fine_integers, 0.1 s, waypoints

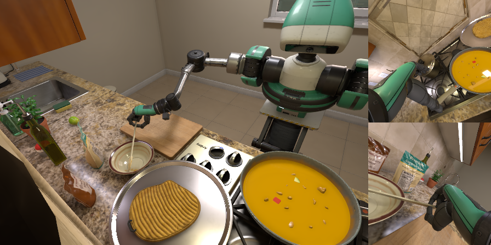R 602 -542 79, 42 -38 -82, 48 -67 56, 0, tips 17 37 105, 19 53 108, 7 44 64, -10 41 57, -22 41 52. L 477 321 384, 0 0 -100, -100 0 0, 96, tips 15 12 123, 21 -106 124, 4 -106 125, -13 -107 122, -28 -104 102. Camera 988 107 644, -59 -52 -62, -61 79 -8
60249,-54233,7901,24442,8373,3841,0,1743,3736,10524,1896,5266,10791,652,4393,6380,-957,4066,5712,-2160,4114,5180,47656,32087,38401,22211,-22193,-2,9600,1506,1198,12309,2108,-10565,12424,400,-10619,12530,-1253,-10689,12155,-2813,-10438,10222

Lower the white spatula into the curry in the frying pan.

60265,-54252,9588,24450,8363,3859,0,1754,4231,10316,1944,4819,10504,651,4473,6295,-1021,4323,5570,-2152,4177,5130,47694,32057,38417,22209,-22193,10,9600,1506,1198,12309,2108,-10565,12424,400,-10619,12530,-1253,-10689,12155,-2813,-10438,10222
